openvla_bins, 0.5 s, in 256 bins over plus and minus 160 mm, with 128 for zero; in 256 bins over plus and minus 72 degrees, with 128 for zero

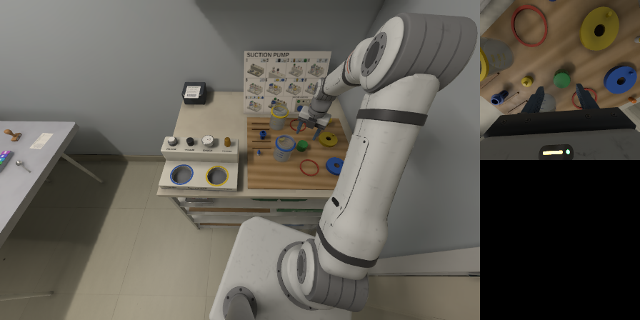R 294 -116 800, 0 55 84, 86 42 -28, 64. Base. Head 20 57. Camera 717, 0 -54 -84

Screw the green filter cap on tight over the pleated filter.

130 139 146 128 124 122 147 128 128 128 128 128
